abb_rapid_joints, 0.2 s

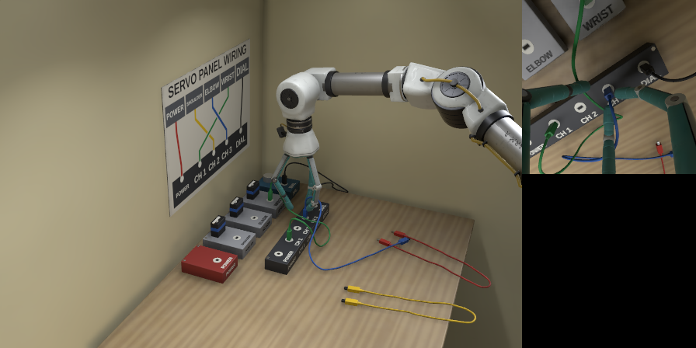R joints -41 129 22 47 -51 83 -36, 637 -595 829, -10 -3 -99, -96 -27 10, 31, tips 0 -35 199, 13 8 199, -14 8 200. Torso joints 169. Base. Camera 459 718 1587, 19 -87 -46, -98 -22 1
MoveAbsJ [-40.5,129.1,21.7,47.1,-50.6,83.5,-36.4], vmax, fine, tool0;
g_MoveTo 31.0;
Set_thumb [0.0,-35.0,199.4];
Set_index [13.1,7.6,199.3];
Set_middle [-13.6,7.6,199.6];
Set_torso [169.2];
Set_base [0.0,0.0,0.0];

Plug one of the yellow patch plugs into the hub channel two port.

MoveAbsJ [-39.7,129.2,21.6,46.9,-50.7,84.3,-36.4], vmax, fine, tool0;
g_MoveTo 31.4;
Set_thumb [0.0,-36.0,199.5];
Set_index [12.9,7.6,199.4];
Set_middle [-14.3,7.8,199.5];
Set_base [-0.2,0.0,0.0];
